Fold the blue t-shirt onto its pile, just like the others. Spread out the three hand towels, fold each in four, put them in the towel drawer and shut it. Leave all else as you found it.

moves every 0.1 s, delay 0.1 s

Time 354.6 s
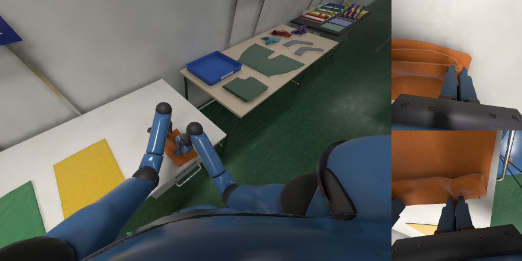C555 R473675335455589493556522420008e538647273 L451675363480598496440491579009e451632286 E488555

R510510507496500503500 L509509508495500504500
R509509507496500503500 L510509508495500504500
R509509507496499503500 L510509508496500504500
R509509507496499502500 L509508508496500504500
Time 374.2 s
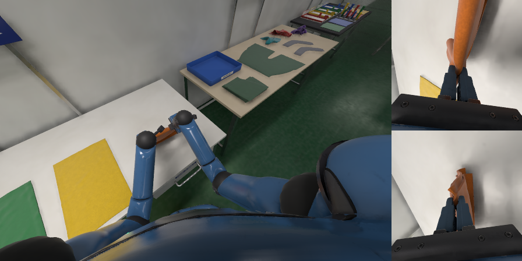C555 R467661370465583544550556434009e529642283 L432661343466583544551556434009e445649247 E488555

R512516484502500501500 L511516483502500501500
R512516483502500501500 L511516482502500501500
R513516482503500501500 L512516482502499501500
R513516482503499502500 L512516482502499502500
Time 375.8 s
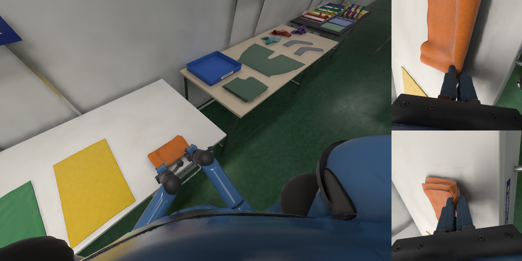C555 R487684341458573553545568442009e556649244 L452684314458573554544568442009e433648216 E488555

R504501495 L503502494
L501501498
L500500500500499500500
hold
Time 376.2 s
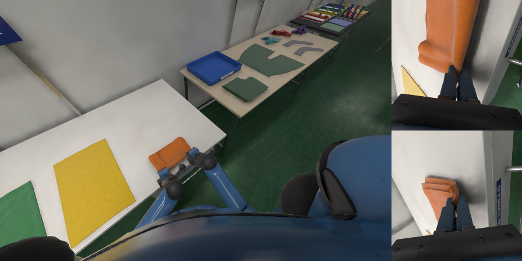C555 R488685339457572555544569443009e558648241 L453685312458572555544569443009e431647215 E488555

hold
R500501500 L500500499
R501501500500500500514 L500501499500500500515
R502500499500500500508 L501501498500500500508
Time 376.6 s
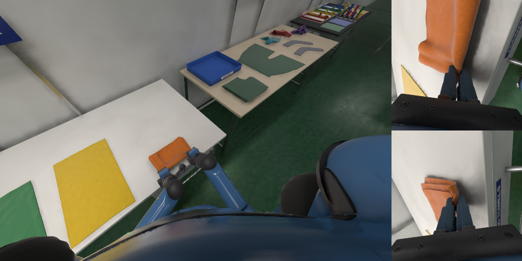C555 R488685339457572554544569443009e558648241 L453685312458572555544569443009e431647215 E488555

R502499498501500500514 L502499497500500500513
R503499496 L503498495
R505498493500500500505 L505498494500500500503
R506497492 L506498493
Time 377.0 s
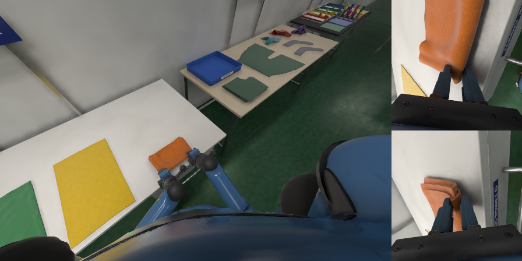C555 R490685337457572555544569443027e559648239 L455685310458572555544569443021e430647215 E488555

R506497493500501500504 L506497493500500500514
R505493494497504499500 L505493494497503498500
R504488495495506497504 L505488495494506496504
R504486496494507496500 L505486496492507495500
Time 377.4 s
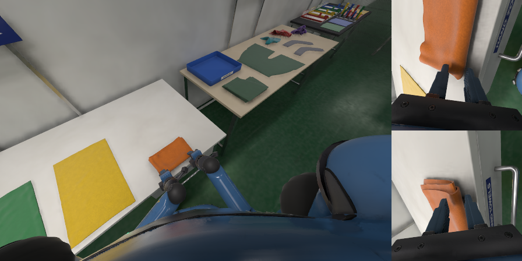C555 R492683334460574554543567439036e561647237 L457683307461575554544567439036e429647215 E488555

R504485496494507495504 L505486496492508495505
R505485497494507495500 L505486496493508495500
R504486497494507496500 L504487496493507495500
R503492497496505498500 L503491497
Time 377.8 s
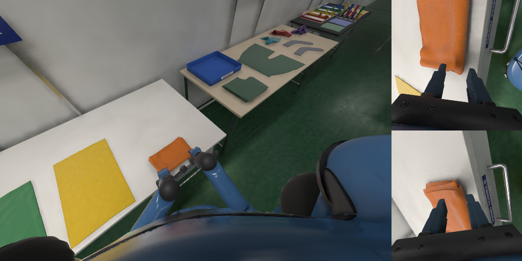C555 R494676333471581551540558429040e559648241 L459676305473583549540556427040e430647213 E488555

hold
L500500500499500500500
hold
hold
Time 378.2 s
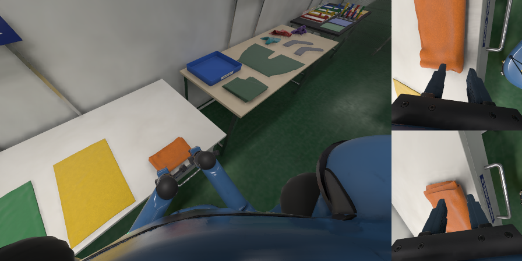C555 R495675332474583550538556427040e558649243 L460675305476585547540553425040e431647214 E488555

hold
B501506505
B502516514
B503526524
B504535533
